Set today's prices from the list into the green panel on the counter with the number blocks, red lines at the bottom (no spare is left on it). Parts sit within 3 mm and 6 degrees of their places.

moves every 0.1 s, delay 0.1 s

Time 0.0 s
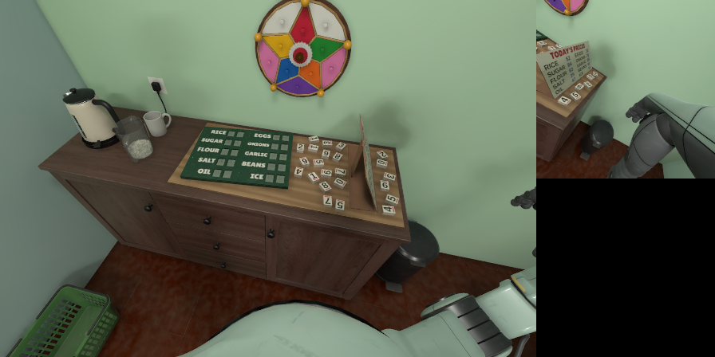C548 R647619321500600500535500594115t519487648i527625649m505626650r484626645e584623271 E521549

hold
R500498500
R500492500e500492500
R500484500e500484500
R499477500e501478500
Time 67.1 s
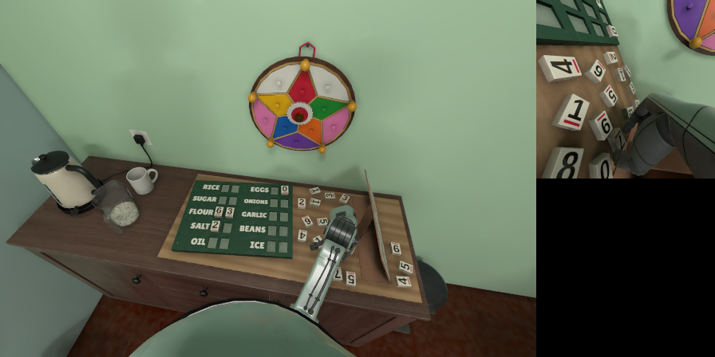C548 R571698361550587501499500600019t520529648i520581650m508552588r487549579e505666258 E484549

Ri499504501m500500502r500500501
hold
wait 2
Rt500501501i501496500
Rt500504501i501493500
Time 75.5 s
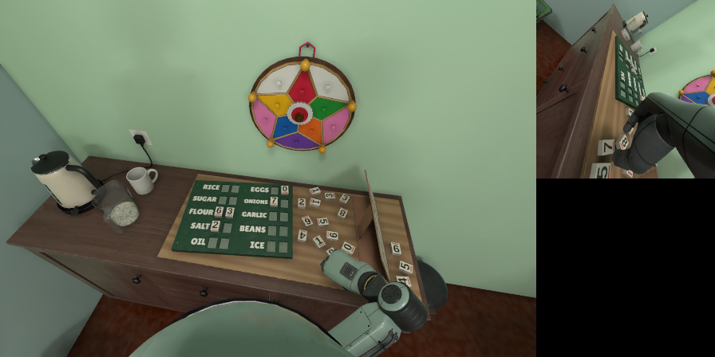C548 R556686316525591534424497565022t520528649i520585650m508552589r487548580e499668245 E484549

R549500460494521505500
R554500466494523507500
R560500475493525509500
R562500493493527511500
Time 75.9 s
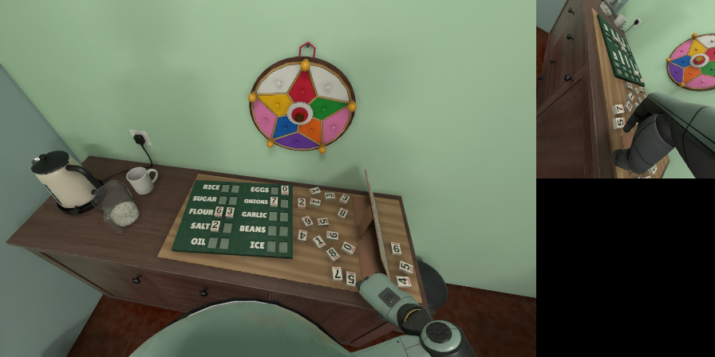C548 R577686298525595519448497585022t520528649i520585650m508552589r487548580e507667246 E484549

R560501515494529513500
R550503533495526513500
R537504543497521510500
R524506542499516507500
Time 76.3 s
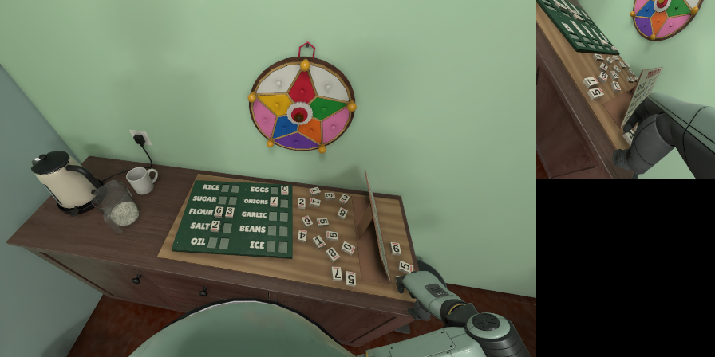C548 R601687302509600503486499599022t520528649i520585650m508552589r487548580e528663251 E484549

R515509533500511504500
R508510522501507502500
R504509513501504501500
R502507506
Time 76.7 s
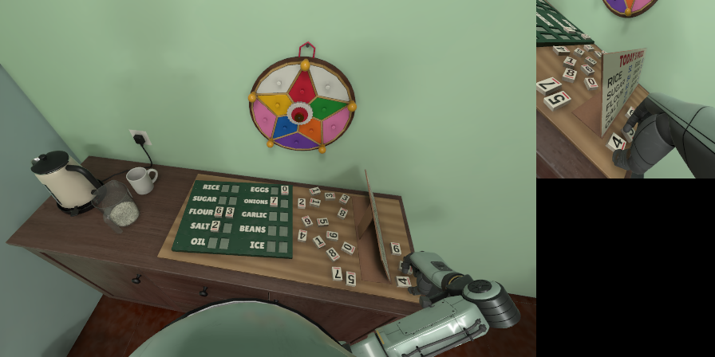C548 R608691316500600500504500600022t520528649i520585650m508552589r487548580e535659257 E484549

hold
R500501501
hold
hold
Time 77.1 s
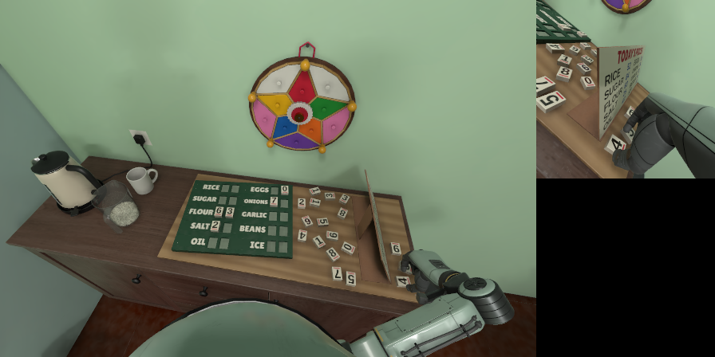C548 R608693318500600501505499600022t520528649i520585650m508552589r487548580e535659258 E484549

R500501500
R500506500
R500511499
R500512499
R500511500
